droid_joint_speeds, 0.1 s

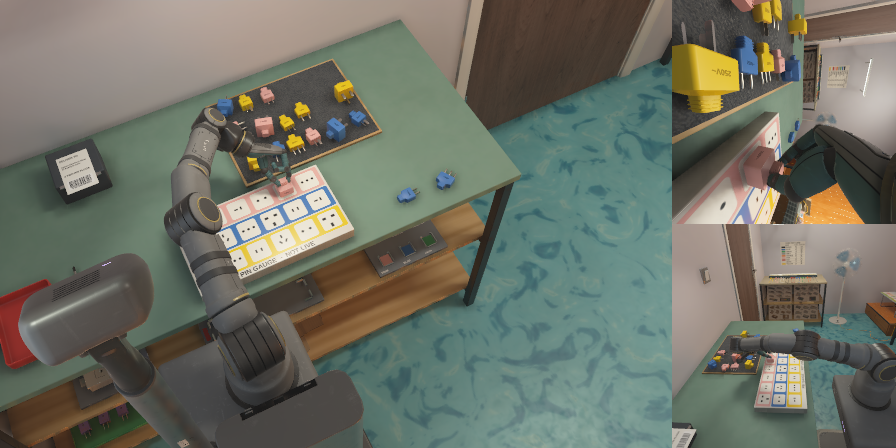R joints -7 68 -41 54 -13 87 58, 478 -225 70, -67 -5 -74, 4 -100 3, 2, tips 13 29 103, 13 53 105, 5 34 53. Torso joints 485. Base. Camera -441 36 1415, 48 -20 -85, -43 -90 -3

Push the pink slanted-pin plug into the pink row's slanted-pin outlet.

[0.03, 0.03, 0.01, -0.04, 0.00, 0.00, 0.00, 1.00, -0.035, -0.204, 0.114, -0.038, 0.188, 0.097, 0.000, 0.000, 0.000, 0.002, 0.000, 0.000, 0.00]
